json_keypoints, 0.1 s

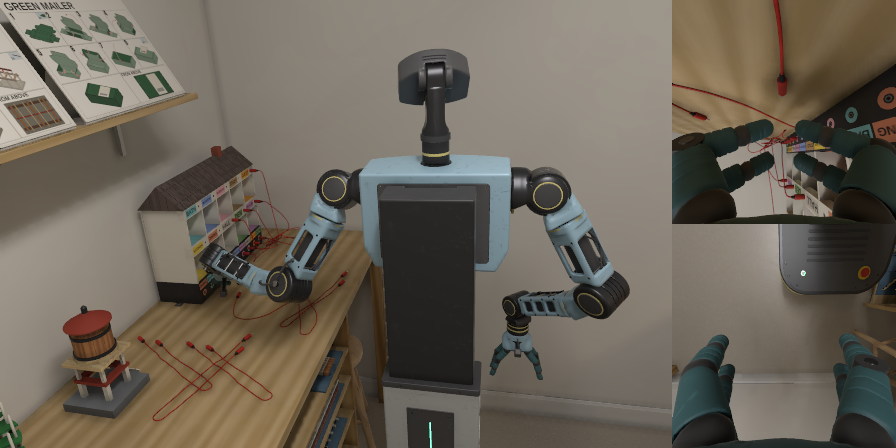R 265 -199 658, 0 0 -100, 0 100 0, 112, tips 19 -66 131, 19 66 131, -19 66 131, -19 -66 131. L 275 677 904, 71 14 -69, -19 98 0, 18, tips 19 17 109, 19 -17 109, -19 -17 109, -19 17 109. Base. Camera -1133 -125 1681, 89 28 -36, 27 -96 -8
{"right": {"points": [264.7, -198.9, 778.4, 264.5, -265.0, 658.6, 264.5, -133.3, 658.3], "thumb": [18.6, -65.9, 131.1], "index": [18.6, 65.7, 131.2], "middle": [-18.6, 65.7, 131.2], "ring": [-18.6, -65.7, 131.2]}, "left": {"points": [189.4, 660.7, 986.6, 271.1, 696.0, 903.9, 278.3, 658.7, 903.8], "thumb": [18.5, 17.2, 109.0], "index": [18.6, -17.0, 109.3], "middle": [-18.6, -17.1, 109.2], "ring": [-18.6, 17.2, 109.0]}, "base": [0.0, 0.0, 0.000]}

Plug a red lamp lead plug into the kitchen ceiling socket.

{"right": {"points": [264.7, -199.0, 778.4, 264.4, -265.1, 658.6, 264.4, -133.4, 658.2]}, "left": {"points": [189.3, 660.6, 984.8, 270.7, 695.7, 901.7, 277.9, 658.4, 901.7], "thumb": [18.5, 17.4, 109.1], "index": [18.6, -16.9, 109.3], "middle": [-18.6, -17.5, 108.9], "ring": [-18.6, 16.7, 108.5]}, "base": [0.0, 0.2, 0.000]}
